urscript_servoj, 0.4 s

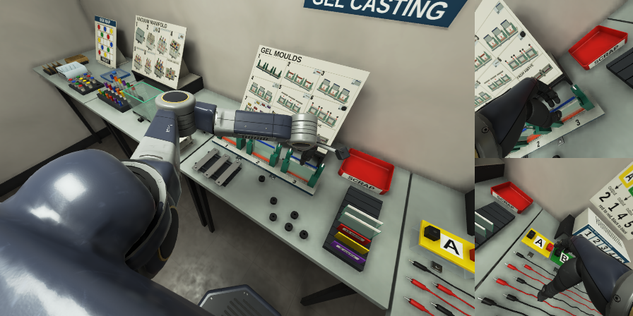R joints 80 66 -63 111 62 -87 17, 452 -360 203, 0 0 -100, 100 0 0, 96, tips 15 -12 123, 21 106 124, 4 106 125, -13 107 122, -28 104 102. L joints 35 83 -94 92 47 -69 66, 576 119 122, 2 1 -100, -100 0 -2, 13, tips 15 -33 125, 24 -61 125, 6 -61 125, -10 -41 62, -22 -40 56. Torso joints 559. Base. Head 37 49. Camera 96 46 618, 52 40 -75, 60 -80 0
servoj([1.4046, 1.1465, -1.1070, 1.9419, 1.0751, -1.5152, 0.2984]) # right
rq_move(0) # right
set_thumb([0.015, -0.012, 0.123]) # right
set_index([0.021, 0.106, 0.124]) # right
set_middle([0.004, 0.106, 0.125]) # right
set_ring([-0.013, 0.107, 0.122]) # right
set_little([-0.028, 0.104, 0.102]) # right
servoj([0.6068, 1.4400, -1.6327, 1.6116, 0.8271, -1.2015, 1.1475]) # left
rq_move(220) # left
set_thumb([0.015, -0.033, 0.125]) # left
set_index([0.024, -0.061, 0.125]) # left
set_middle([0.006, -0.061, 0.125]) # left
set_ring([-0.010, -0.041, 0.062]) # left
set_little([-0.022, -0.040, 0.056]) # left
set_torso([0.559])
set_base([0.000, 0.000, 0.0000])
set_head([0.6472, 0.8504])

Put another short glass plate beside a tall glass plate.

servoj([1.4036, 1.1493, -1.1041, 1.9407, 1.0782, -1.5170, 0.2986]) # right
servoj([0.5650, 1.4667, -1.6089, 1.6310, 0.8451, -1.2545, 1.1817]) # left
set_thumb([0.015, -0.032, 0.125]) # left
set_middle([0.007, -0.061, 0.125]) # left
set_ring([-0.010, -0.041, 0.065]) # left
set_little([-0.022, -0.040, 0.058]) # left
set_torso([0.558])
set_base([0.000, 0.000, 0.0001])
